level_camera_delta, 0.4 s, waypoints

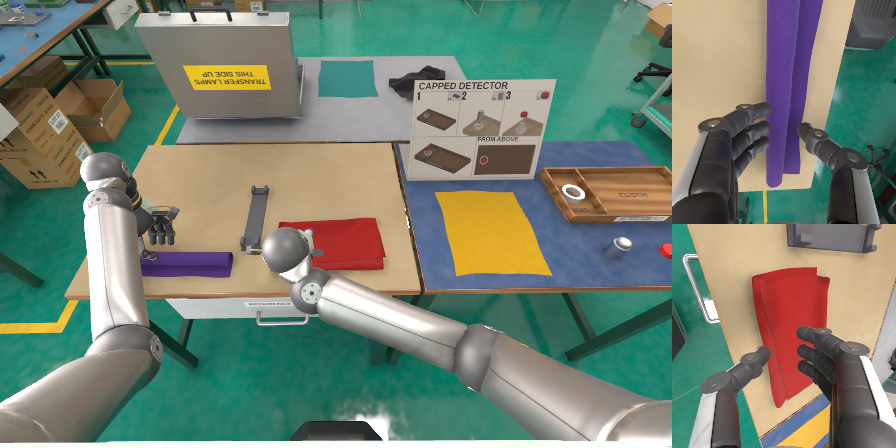R -84 628 402, -1 86 52, -1 -52 86, 30, tips 0 -25 145, 23 23 147, 0 23 147, -23 23 147. L -445 647 435, 0 100 -8, -1 -8 -100, 31, tips 0 25 145, 23 -23 147, 0 -24 146, -23 -23 147. Base. Head 0 52. Camera 1523, 0 79 62, 100 0 0

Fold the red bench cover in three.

R500500500t500500500i500500500m500500500r500500500 L500509501502499501521t500511500i500490500m500490500r500490500 B500500500
